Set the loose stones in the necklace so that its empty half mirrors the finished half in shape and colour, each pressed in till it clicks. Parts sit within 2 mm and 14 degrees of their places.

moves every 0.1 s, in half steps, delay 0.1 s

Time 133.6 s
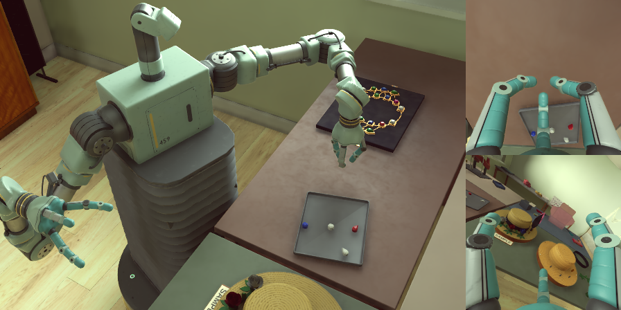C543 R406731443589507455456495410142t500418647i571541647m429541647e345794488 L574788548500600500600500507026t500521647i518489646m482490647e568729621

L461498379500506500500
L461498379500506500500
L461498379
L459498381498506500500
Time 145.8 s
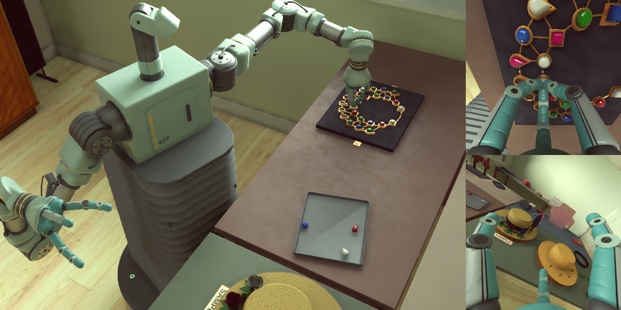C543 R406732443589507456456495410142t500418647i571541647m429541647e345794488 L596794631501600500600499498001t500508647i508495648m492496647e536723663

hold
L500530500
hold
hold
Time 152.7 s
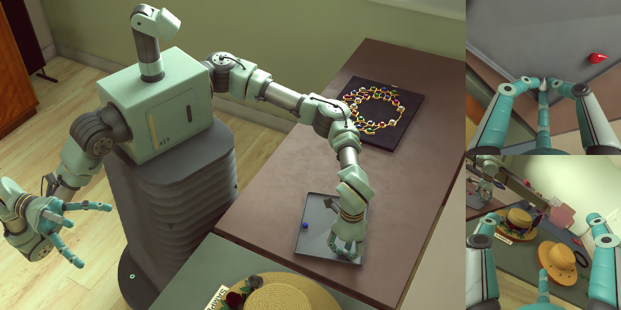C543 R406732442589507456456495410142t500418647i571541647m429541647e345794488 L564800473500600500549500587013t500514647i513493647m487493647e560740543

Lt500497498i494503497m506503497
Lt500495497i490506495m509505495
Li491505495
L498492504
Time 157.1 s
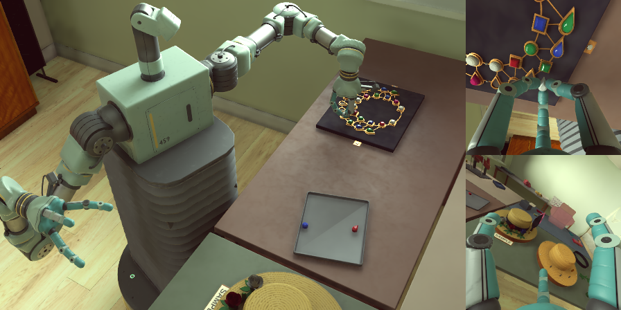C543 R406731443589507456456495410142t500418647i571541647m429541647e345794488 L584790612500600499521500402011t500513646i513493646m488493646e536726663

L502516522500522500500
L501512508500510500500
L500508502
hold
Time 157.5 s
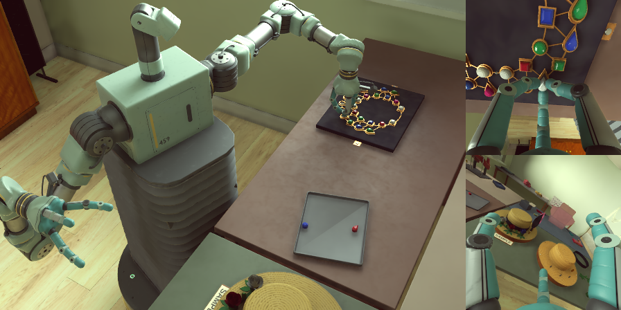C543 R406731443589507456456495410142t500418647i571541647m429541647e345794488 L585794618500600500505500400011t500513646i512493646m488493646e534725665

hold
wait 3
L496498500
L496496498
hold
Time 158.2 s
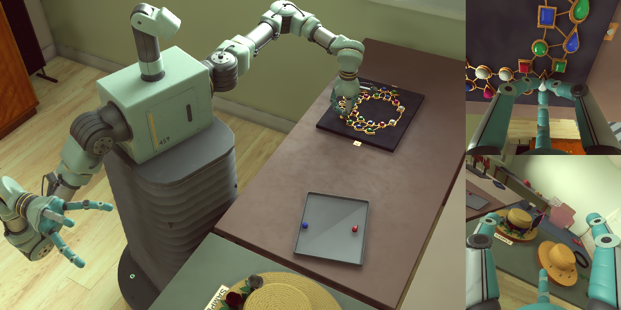C543 R406731443589507456456495410142t500418647i571541647m429541647e345794488 L585795618500600500505500400011t500513646i512493646m488493646e534725664

hold
hold
L498502500498498500500
L498504498498496500500
L498506498
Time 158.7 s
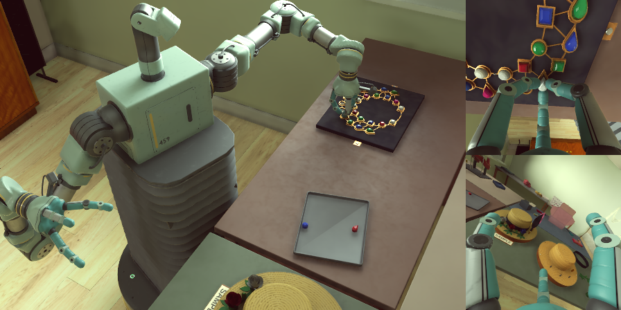C543 R406731443589507456456495410142t500418647i571541647m429541647e345794488 L585795617500600500505500400011t500513646i512493646m488493646e534725664

L498504498
L498504500
L498502500
hold
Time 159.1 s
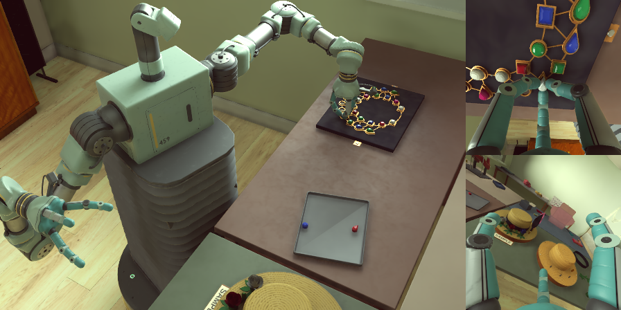C543 R406731443589507456456495410142t500418647i571541647m429541647e345794488 L585796617500600499507499400011t500512646i513493646m488493646e534725664

L496500500
hold
hold
Lt500498499i496502498m504502498
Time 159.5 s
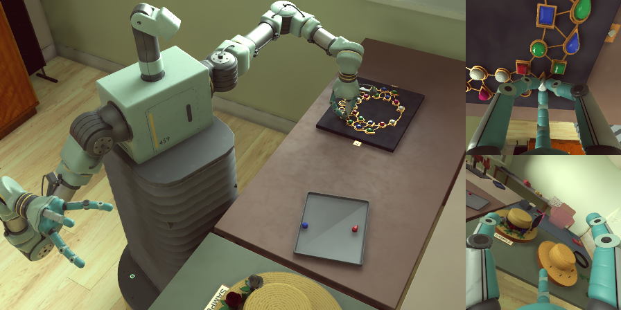C543 R406731443589507456456495410142t500418647i571541647m429541647e345794488 L585796617500600499507499400011t500512646i513493646m488493646e534725664

L498498500t500499500i499500500m500501500
Lt500502500i501499500m499499500
L498496500t500503500i502499500m498499500
Lt500503500i503499500m497498500
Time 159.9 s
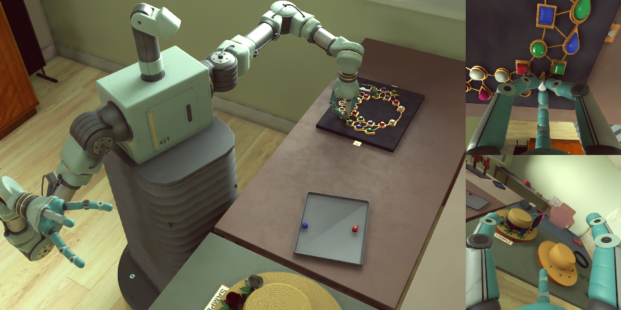C543 R406731443589507456456495410142t500418647i571541647m429541647e345794488 L585796617500600499507499400014t500514646i514492646m487492646e534725664

Li502499500
Lt500502500m499499500
L498492500t500502500m499500500
L498482502t500502500
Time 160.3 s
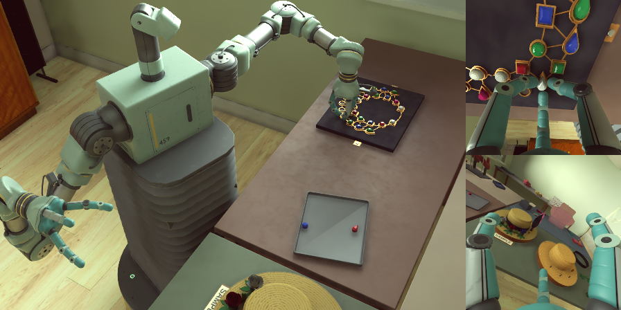C543 R406731443589507456456495410142t500418647i571541647m429541647e345794488 L585796617500600499507499400019t500517646i516491646m485491646e534725664

L498472502m499500500
L498476502
L498486500
hold
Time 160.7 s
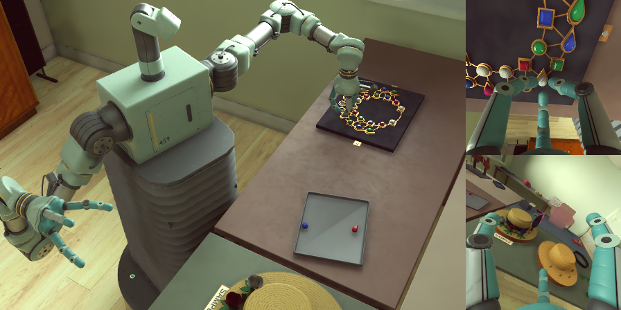C543 R406731443589507455456495410142t500418647i571541647m429541647e345794487 L585792617500600499507499400021t500518646i516491646m484491646e534724665

hold
L500498500t500496500i497502500m503502500
L502500500i496502500m504502500
Lt500496500i496502500m504502500
L500502500502498500500t500496500i496502500m504502500
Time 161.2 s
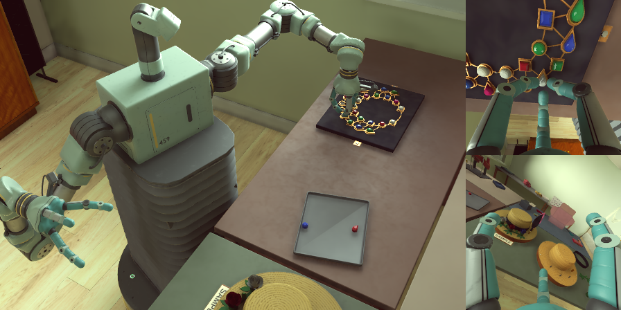C543 R406731443589507456456495410142t500418647i571541647m429541647e345794488 L586793617500600499507499400015t500515646i514492647m486492647e534724664

Lt500496500i496502500m504502500
Lt500496500i496502500m504502500
L498502500t500496500i496502500m504503500
L498504500t500496500i496503500m504503500
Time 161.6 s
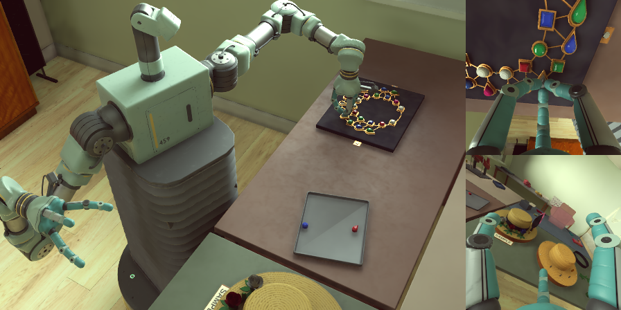C543 R406731443589507456456495410142t500418647i571541647m429541647e345794488 L586793617500600500508500400005t500510646i509495647m490494647e535724664

L498512502t500496500i495503500m505503500e500512502
L498516502t500495500i499500500m501500500
L498524500t500495497i492505495m509505495
L498530500m509505494
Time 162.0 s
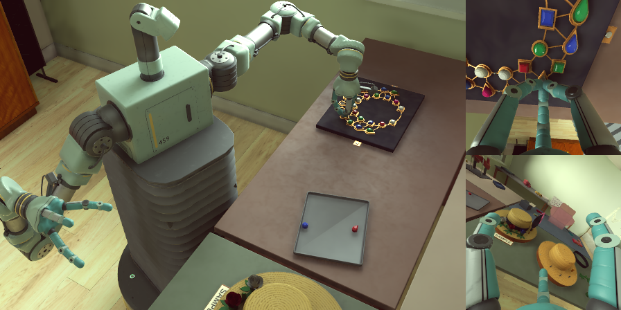C543 R406731443589507456456495410142t500418647i571541647m429541647e345794488 L586794617500600500508500400001t500507647i508495648m491495648e535726664

L498530502i492505495
hold
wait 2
L498512502t500498499i496503498m505503498
L498498502t500500501i500501500m501500500
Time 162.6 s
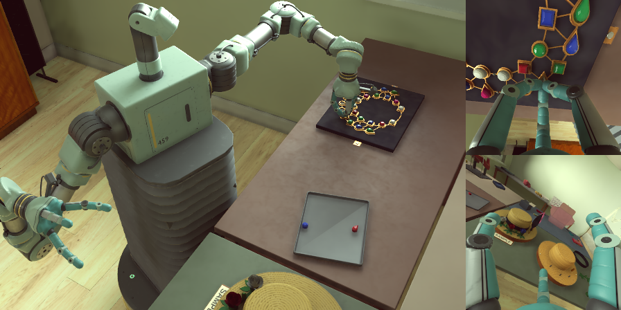C543 R405732442589507456456495410142t500418647i571541647m429541647e345794488 L586795617501600500508500400002t500506645i509495646m490494647e535726664

L500492500t500501500i501500500m499500500
L500490500
L498484496
L493476489i499500500
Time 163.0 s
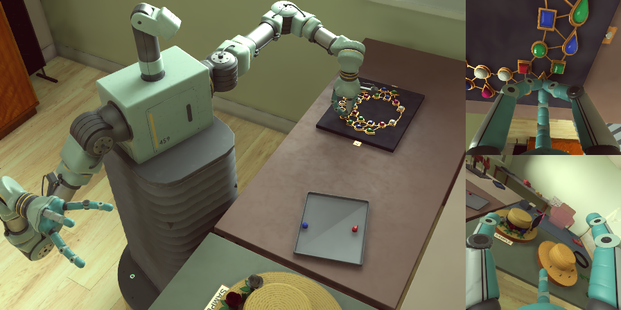C543 R406731443589507455456495410142t500418647i571541647m429541647e345794488 L586794617500600500508500400004t500507646i509495646m489494647e535725664

L487472469500498500500t500501500m501500500
L479472448500496500500t500502501
L469478422500496500500t500502501
L461482403500496500500t500502501e542510470
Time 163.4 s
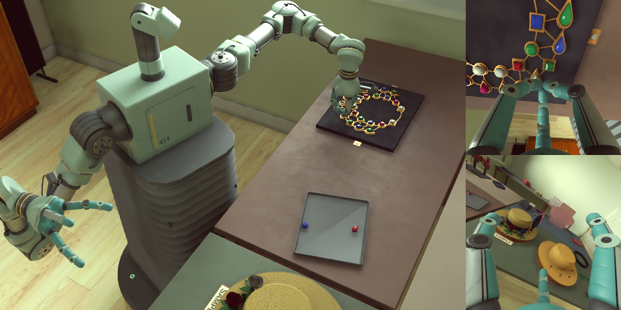C543 R406731443589507455456495410142t500418647i571541647m429541647e345794488 L584790612500600500509500400004t500508646i509495646m490494647e536725663

L456490391500496500500i500500501e552514457
L454494388500496500500
L452498386500496500500
L454496384498496500500
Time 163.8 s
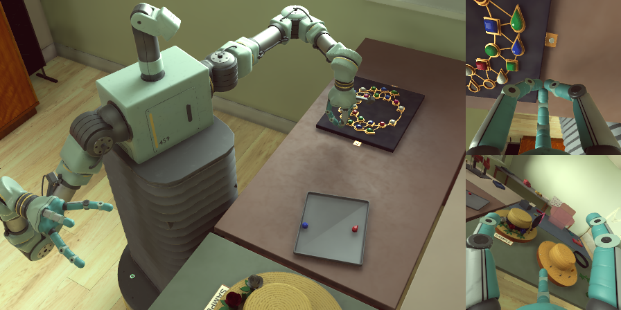C543 R406731443589507455456495410142t500418647i571541647m429541647e345794488 L577788593500600501511501401005t500510646i509495647m490494647e545726655

L454498384498496500500
L454498386498496500500
L454498386500496500500
L454496386500496500500
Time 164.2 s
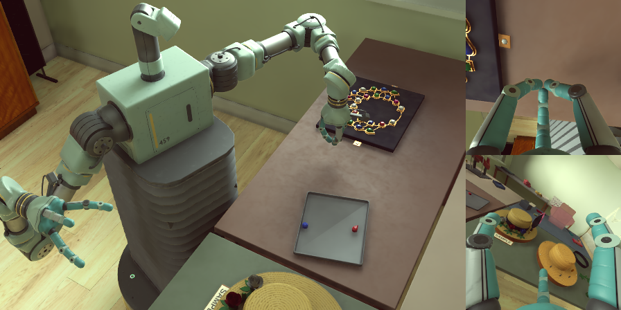C543 R406731443589507455456495410142t500418647i571541647m429541647e345794488 L569788572500600500514500401005t500510646i509495647m490494647e557727641

L454498386500496500500
L454498386498496500500e550502379
L454498386498496500500e541502374
L454496386498496500500e535498372
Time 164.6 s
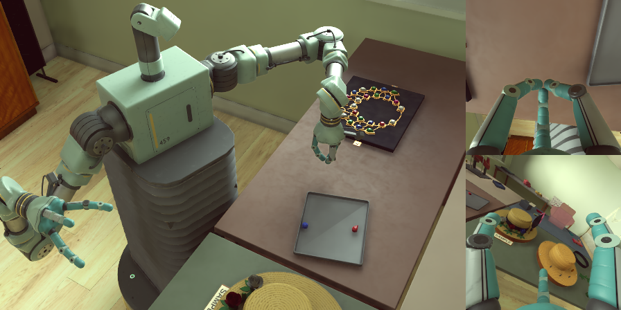C543 R406731443589507455456495410142t500418647i571541647m429541647e345794488 L560789551500600501516501401005t500510646i509495647m490494647e568728620

L452498386500496500500e524506365
L452498386500496500500e516508364
L452498386500496500500e508508369
L454500386498496500500
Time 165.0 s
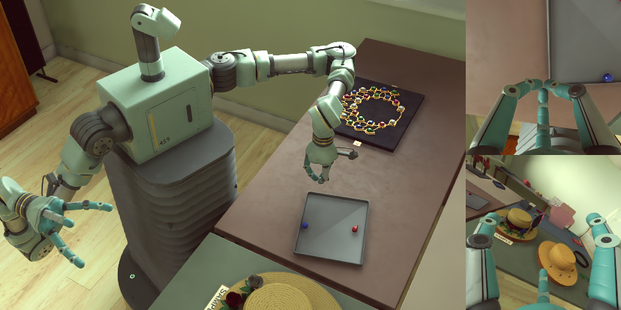C543 R406731442589507455456495410142t500418647i571541647m429541647e345794488 L552788530500600501519501402005t500510646i509495647m490494647e573729596

L454500388498496500500
L456502391498496500500
L462508409
L469510426498496500500
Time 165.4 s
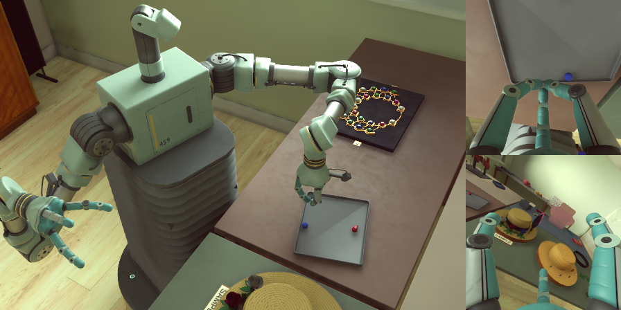C543 R406731442589507455456495410142t500418647i571541647m429541647e345794487 L544789509500600501521501402005t500510646i509495647m490494647e572730573

L480510454
L490508475
L495506492
L500504500
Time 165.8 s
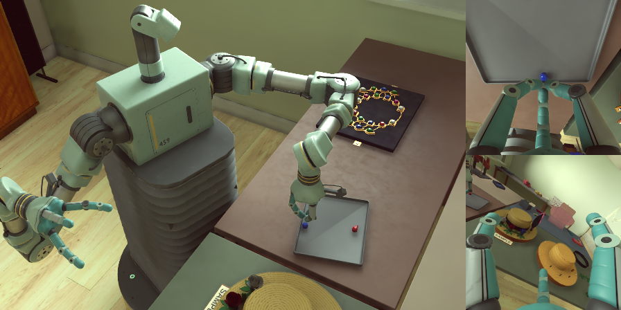C543 R406732442589507455456495410142t500418647i571541647m429541647e345794487 L539791498500600500523500403005t500510646i509495647m490494647e569731562

L500502502500500500500
hold
hold
hold
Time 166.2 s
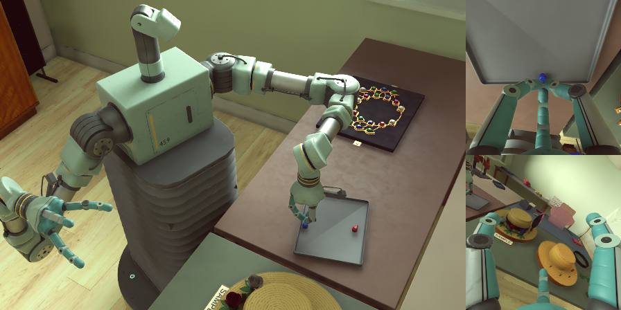C543 R406732442589507456456495410142t500418647i571541647m429541647e345794487 L539792497500600500523500403005t500510646i509495647m490494647e569732561

hold
L500498504
hold
L503498506
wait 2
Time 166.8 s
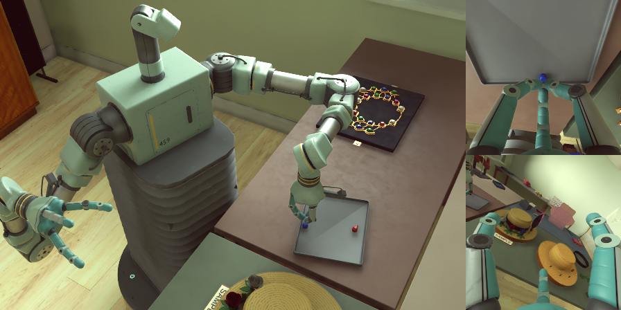C543 R406732442589507456456495410142t500418647i571541647m429541647e345794487 L539792498500600500523500403005t500510646i509495647m490494647e569732561

hold
L498504502
L498510502
L498520504
L498522504
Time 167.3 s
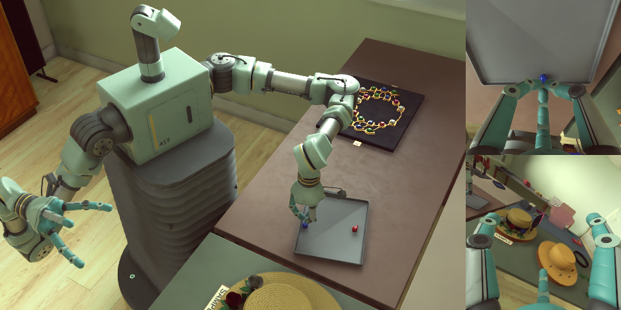C543 R406732442589507456456495410142t500418647i571541647m429541647e345794487 L539793498500600500523500403005t500510646i509495647m490494647e569733562

L498522504
L500518502
L504510500
L508502499
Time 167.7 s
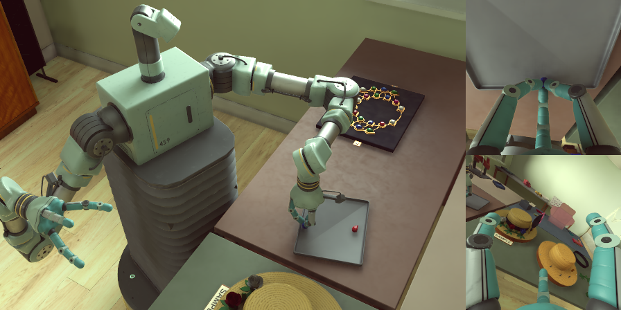C543 R406732442589507456456495410142t500418647i571541647m429541647e345794487 L539797498500600500523500403005t500510646i509495647m490494647e569735562

L514498497
L520498496500498498500
L524498494m501501499
L524498496
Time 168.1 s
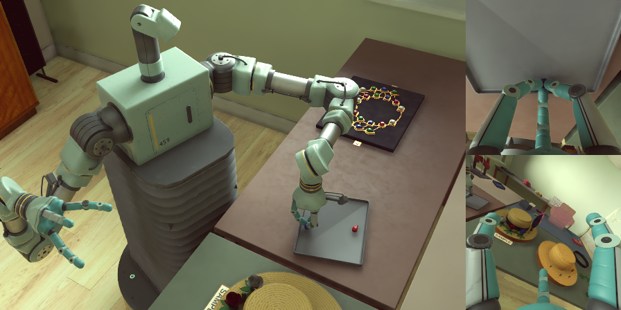C543 R406732442589507456456495410142t500418647i571541647m429541647e345794487 L541798497500600500523500403005t500510646i509495647m490494647e569735562

L520498496
L514498499t500501500
L508494499
L504492502
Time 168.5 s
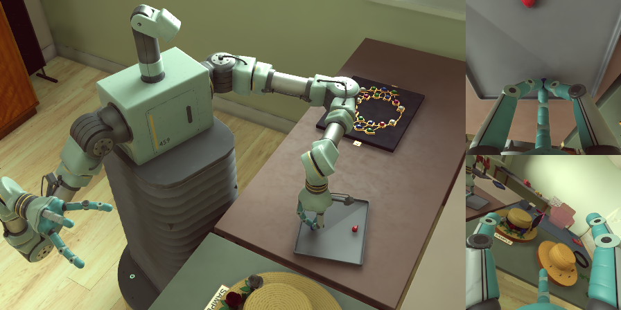C543 R406732442589507456456495410142t500418647i571541647m429541647e345794487 L545798496500600500524500403004t500510647i509495647m491495646e569735562

L500492502
hold
Lt500499500
hold
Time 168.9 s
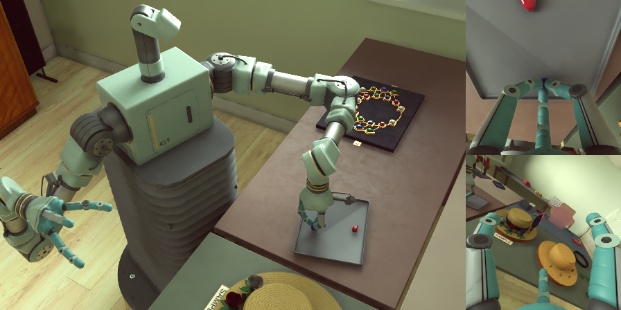C543 R406732442589507456456495410142t500418647i571541647m429541647e345794487 L546797496500600500524500403005t500511647i509495647m491495646e569734562

hold
L500498502t500509500i508496499m492496500
Lt500510500i509495499m491495500
Li508495500
Lm496497501
hold
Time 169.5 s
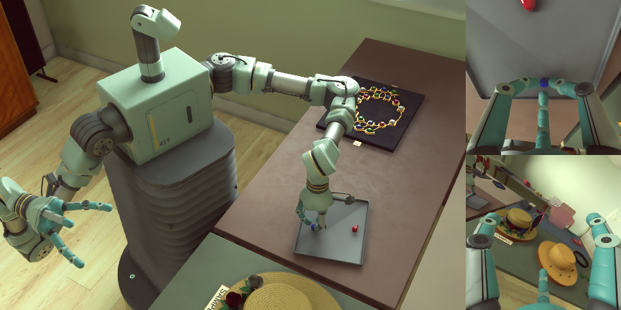C543 R406732442589507456456495410142t500418647i571541647m429541647e345794487 L546797496500600500524500403021t500519647i516491646m484491646e569734562

hold
L500502502
L500508502
L500512502
L498514502
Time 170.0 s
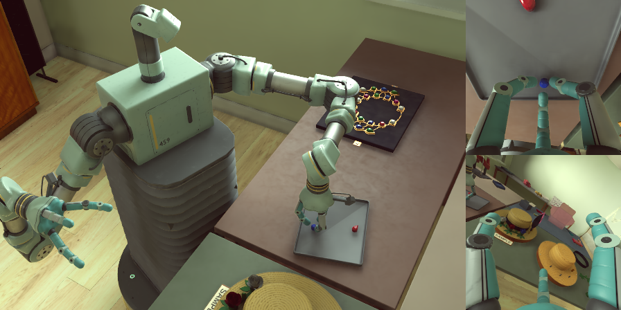C543 R406732442589507456456495410142t500418647i571541647m429541647e345794487 L546798496500600500524500403024t500520647i517490647m482490647e569735562

L498512502
hold
hold
hold
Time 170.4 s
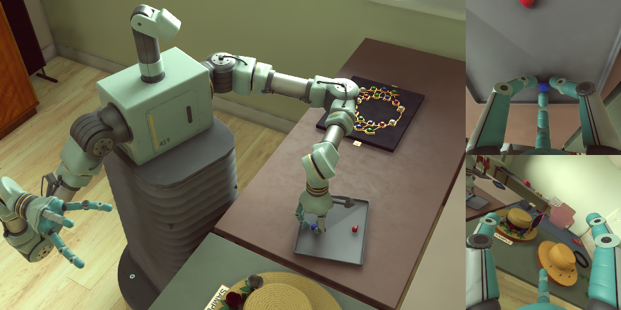C543 R406732442589507456456495410142t500418647i571541647m429541647e345794487 L545800496500600500524500403024t500520647i517490647m483490647e569736562

hold
Lt500496500i496502500m504502500
Lt500495500i496503500m504503500
Lt500495500i495503500m504503500
Lt500495500i495503500m504503500
Lt500497500i495503500m505503500
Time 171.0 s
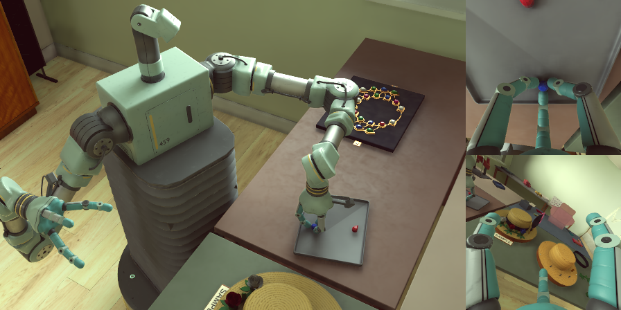C543 R406732442589507456456495410142t500418647i571541647m429541647e345794487 L545800496500600500524500403016t500516647i514492647m486492647e569736562

Lt500498499i496502498m504502498
Lt500495497i492505495m508504495
Lt500493496m509505494
L500498502m508504495
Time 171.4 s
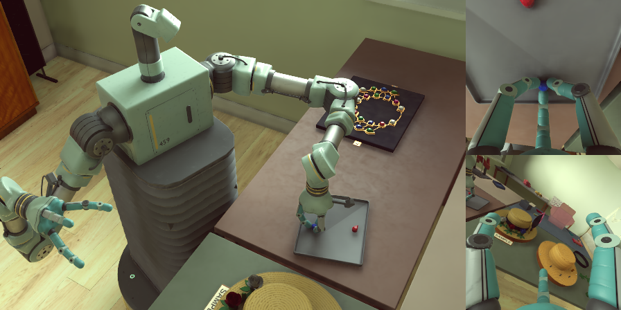C543 R406732442589507456456495410142t500418647i571541647m429541647e345794487 L545800496500600500524500403013t500515647i513493647m487493647e569736562

L500492502t500494497
L500482504
L501470508
L501460514
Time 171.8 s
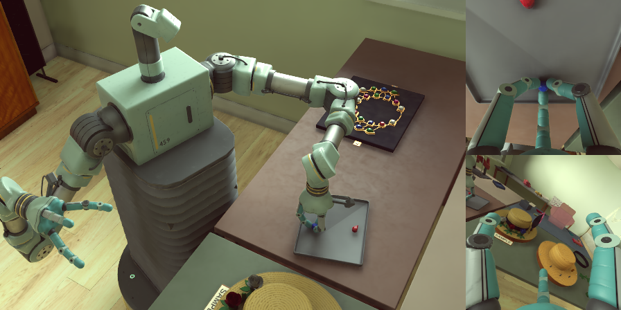C543 R406732442589507456456495410142t500418647i571541647m429541647e345794487 L546800496500600500524500403013t500514646i513493647m487493646e569735562

L509454533
L515454553
L523460580
L529472600
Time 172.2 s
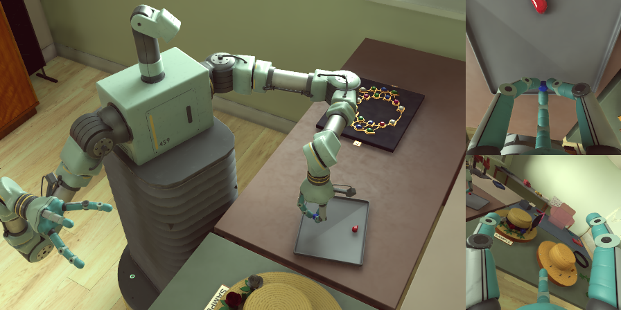C543 R406732442589507456456495410142t500418647i571541647m429541647e345794487 L547792501501600500524500403013t500514646i513493647m487493646e571731567

L534484613
L535492617
L535496619
L535498617
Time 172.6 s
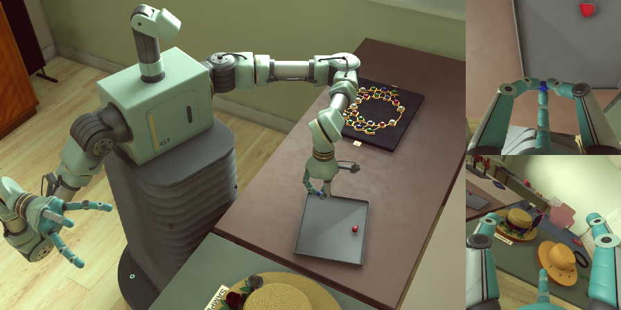C543 R406731443589507456456495410142t500418647i571541647m429541647e345794487 L552788517501600500524500403013t500514646i513493647m487493646e573729587

L535498617
L535498617
L535498617
L535498617
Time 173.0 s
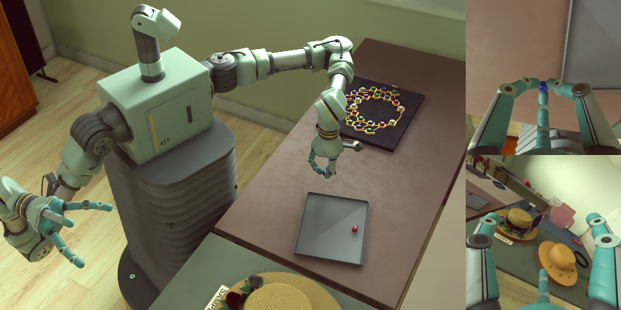C543 R406731443589507456456495410142t500418647i571541647m429541647e345794487 L559788541500600500524500403013t500514646i513493647m487493646e571728611

L535498617m507504497
L535498617
L535498617
L535498617
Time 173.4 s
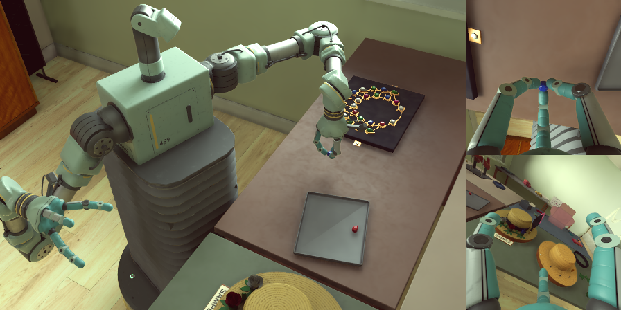C543 R406731443589507456456495410142t500418647i571541647m429541647e345794487 L566788563500600500524500403013t500514646i512493647m487493646e562728633

L535496617
L534498615
L534498615
L534498615
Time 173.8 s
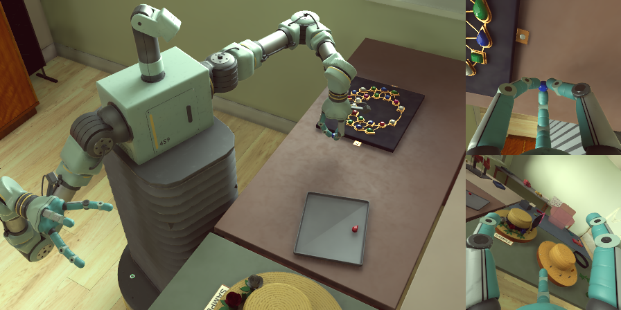C543 R406731443589507456456495410142t500418647i571541647m429541647e345794487 L571788581500600500524500403013t500514646i512493647m487493646e550727651

L535496617
L535498617
L534504615e447496541
L534510609
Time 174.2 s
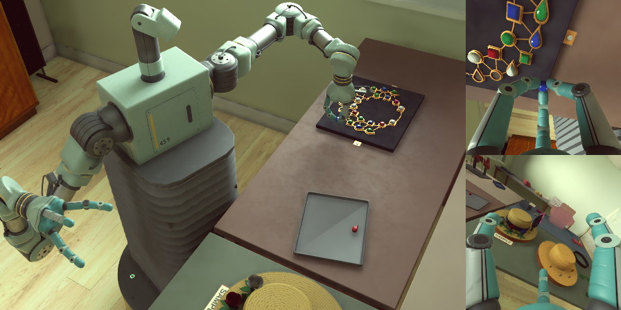C543 R406731443589507456456495410142t500418647i571541647m429541647e345794487 L579788605500600500524500403013t500514646i512493647m487493646e537725662

L528514594500502500500
L521518576
L512516549
L506516528
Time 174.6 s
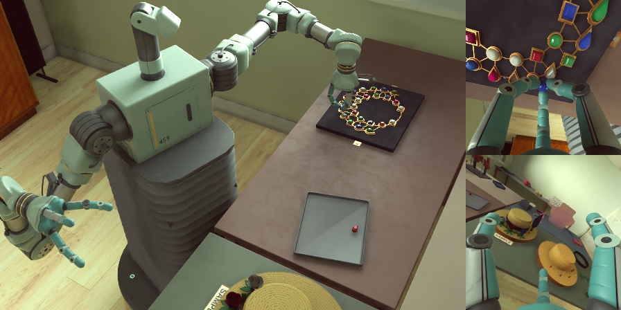C543 R406731443589507456456495410142t500418647i571541647m429541647e345794488 L584791623500600500523500403013t500514646i512493647m487493646e530724667

L503512510
L500508504
hold
hold
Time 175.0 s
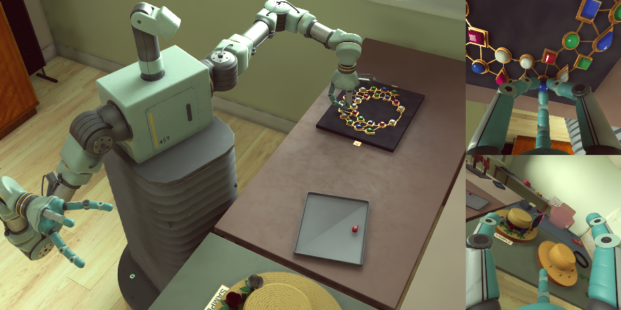C543 R406731443589507456456495410142t500418647i571541647m429541647e345794488 L586794627500600500523500403013t500514646i512493647m487493646e529725668

hold
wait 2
L496498498
hold
L496496498
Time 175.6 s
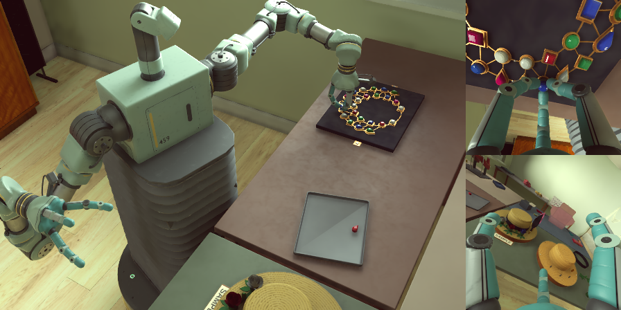C543 R406731443589507456456495410142t500418647i571541647m429541647e345794488 L586794627500600500523500403013t500514646i512493647m487493646e529725668

Li492505495
L498496500
hold
hold
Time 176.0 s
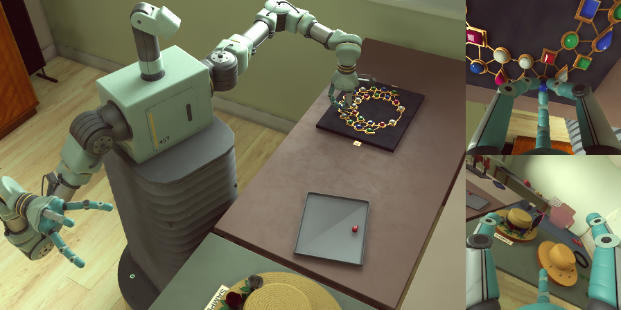C543 R406731443589507456456495410142t500418647i571541647m429541647e345794488 L585794626500600500523500403013t500514646i512493646m487493646e529725668

L498502500
L498504500500498500500
L498506500
L498506502
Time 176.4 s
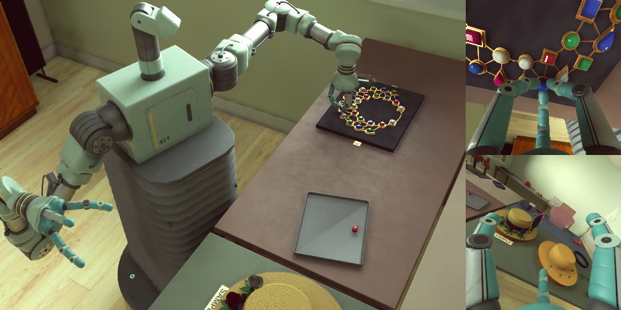C543 R406731443589507456456495410142t500418647i571541647m429541647e345794488 L585795626500600500524500403013t500514646i512493646m487493646e530725667

L498506502
hold
L498500500
hold
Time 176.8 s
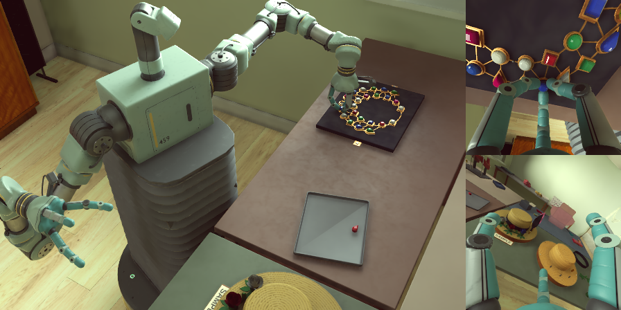C543 R406731443589507456456495410142t500418647i571541647m429541647e345794488 L585796627500600500524500403013t500514646i512493646m487493646e530725667

hold
Lt500497498i496502498m504502498
L498498500t500501500i499500500m501500500
L498496500t500502500i501499500m499499500
Lt500503500i502499500m497499500
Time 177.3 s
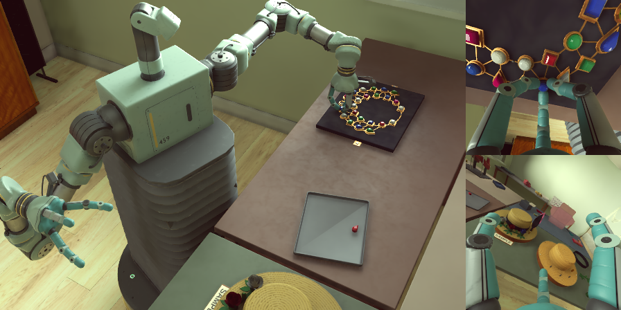C543 R406731443589507456456495410142t500418647i571541647m429541647e345794488 L585796627500600500524500403014t500516646i513492646m487492647e530725667

Li503499500m497498500
L498496500t500502500i502499500m498499500
L498494500
L498492500t500501500i501499500m499499500
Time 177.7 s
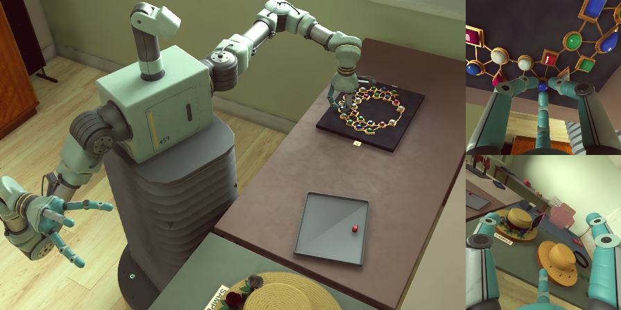C543 R406731443589507456456495410142t500418647i571541647m429541647e345794488 L585796627500600500524500403020t500518646i516491646m484491647e530725667

L498482500t500501500e496502502
L498472500e496502502
L498474500e496502502
Li501500500e500498500
